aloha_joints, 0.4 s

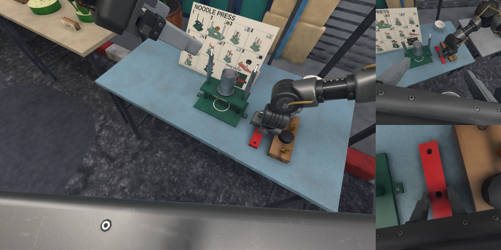R joints 84 31 -125 104 -58 -37 9, 521 -294 18, 36 -18 -92, -45 -89 0, 36. L joints 121 36 -70 138 -62 5 -30, 402 40 512, 38 -67 -64, -86 -50 1, 110. Torso joints 710. Base. Camera 119 4 670, 52 3 -85, 6 -100 0
[2.119, 0.624, -1.228, 2.404, -1.084, 0.083, -0.518, 1.00, 1.472, 0.548, -2.177, 1.821, -1.005, -0.642, 0.149, 0.33, 0.710, 0.000, 0.000, 0.000]

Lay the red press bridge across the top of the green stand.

[2.121, 0.624, -1.227, 2.408, -1.084, 0.083, -0.515, 1.00, 1.553, 0.589, -2.160, 1.884, -1.030, -0.598, 0.077, 0.00, 0.710, 0.000, 0.000, 0.000]
